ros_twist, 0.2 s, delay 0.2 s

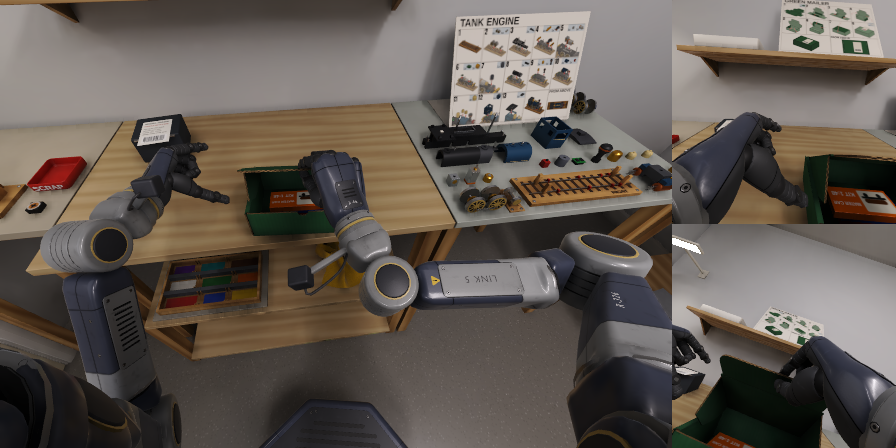R 473 80 1015, 75 54 -38, 43 5 90, 0, tips 16 40 123, 17 52 125, 7 44 64, -10 41 57, -22 41 52. L 512 268 966, 65 -48 -59, -76 -47 -45, 71, tips 15 12 123, 15 -105 124, 6 -43 74, -10 -41 65, -22 -39 59. Base. Camera 109 5 1311, 64 4 -77, 6 -100 0

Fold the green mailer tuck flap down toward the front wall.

right_twist: {linear: {x: 0.000, y: 0.000, z: 0.000}, angular: {x: 0.00, y: 0.00, z: 0.00}}
right_gripper: {position: 0.001}
right_thumb: {thumb_x: 0.000, thumb_y: 0.000, thumb_z: 0.000}
right_index: {index_x: 0.000, index_y: 0.000, index_z: 0.000}
right_middle: {middle_x: 0.000, middle_y: 0.000, middle_z: 0.000}
right_ring: {ring_x: -0.005, ring_y: 0.003, ring_z: -0.004}
right_little: {little_x: 0.000, little_y: 0.000, little_z: 0.000}
left_twist: {linear: {x: 0.106, y: 0.012, z: -0.024}, angular: {x: 0.66, y: -0.21, z: -0.83}}
left_gripper: {position: 0.072}
left_thumb: {thumb_x: 0.000, thumb_y: 0.000, thumb_z: 0.000}
left_index: {index_x: 0.000, index_y: 0.000, index_z: 0.000}
left_middle: {middle_x: 0.000, middle_y: 0.000, middle_z: 0.000}
left_ring: {ring_x: 0.000, ring_y: 0.000, ring_z: 0.000}
left_little: {little_x: 0.000, little_y: 0.000, little_z: 0.000}
cmd_vel: {linear: {x: 0.000, y: 0.000}, angular: {z: 0.00}}
